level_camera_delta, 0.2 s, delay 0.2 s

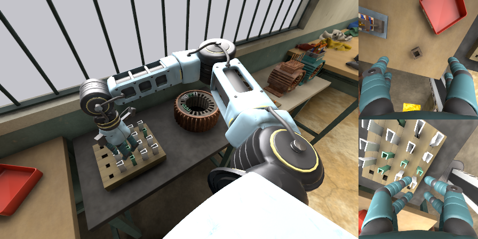R -185 435 272, 2 100 -1, 87 -2 -49, 24, tips 19 -20 131, 19 20 131, -19 20 131, -19 -19 131. L -538 303 -2, 0 100 0, 66 0 75, 112, tips 19 66 131, 19 -66 131, -19 -66 131, -19 66 131. Base. Head -49 46. Camera 590, 0 72 69, 100 0 0

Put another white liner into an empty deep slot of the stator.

R460515474501554502499i500500500m500499500r500500500 L500500500 B500500500 E501500
